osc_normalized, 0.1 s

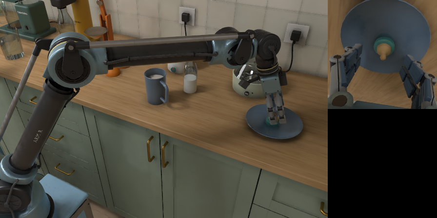R 940 585 58, 33 9 -94, -26 97 0, 87. Camera 995 -276 673, -40 69 -61, 88 48 -2

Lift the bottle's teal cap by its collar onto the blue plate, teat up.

[-0.022, -0.006, 0.118, 0.000, 0.000, 0.000, -0.50]
